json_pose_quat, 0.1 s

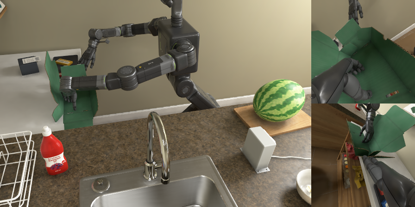R 506 -213 904, -3 -1 -100, 63 77 -2, 28, tips 55 103 74, 26 142 98, 4 150 106, -18 145 97, -40 123 85. L 632 109 857, 1 0 -100, -10 100 -1, 64, tips 14 -7 125, 21 -85 126, 4 -87 126, -12 -85 121, -27 -87 109. Base. Camera 492 1383 1740, -21 -78 -59, -97 25 2
{"right": {"position": [0.506, -0.213, 0.904], "rotation": [0.014, -0.337, -0.941, 0.008], "gripper": 0.028, "thumb": [0.055, 0.103, 0.074], "index": [0.026, 0.142, 0.098], "middle": [0.004, 0.150, 0.106], "ring": [-0.018, 0.145, 0.097], "little": [-0.040, 0.123, 0.085]}, "left": {"position": [0.632, 0.109, 0.857], "rotation": [0.007, -0.048, 0.999, -0.002], "gripper": 0.064, "thumb": [0.014, -0.007, 0.125], "index": [0.021, -0.085, 0.126], "middle": [0.004, -0.087, 0.126], "ring": [-0.012, -0.085, 0.121], "little": [-0.027, -0.087, 0.109]}, "base": [0.000, 0.000, 0.000]}

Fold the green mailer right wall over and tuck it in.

{"right": {"position": [0.526, -0.203, 0.931], "rotation": [0.014, -0.262, -0.964, 0.039], "gripper": 0.030, "index": [0.026, 0.146, 0.093], "middle": [0.004, 0.154, 0.102], "ring": [-0.018, 0.145, 0.098], "little": [-0.040, 0.123, 0.086]}, "left": {"position": [0.629, 0.112, 0.843], "rotation": [0.002, -0.048, 0.999, 0.007], "gripper": 0.063, "thumb": [0.015, -0.008, 0.125], "index": [0.021, -0.083, 0.126], "middle": [0.004, -0.089, 0.127]}}
